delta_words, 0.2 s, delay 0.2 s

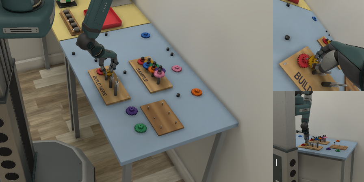R -74 1052 1301, 3 100 -3, 80 0 60, 16, tips 16 29 124, 23 62 124, 7 58 125. Base. Camera 1096, 4 67 74, 100 -6 0

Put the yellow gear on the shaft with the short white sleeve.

R right 1 up 10 away 1 tipaway 0 open 10t500495500i500505500m500506500
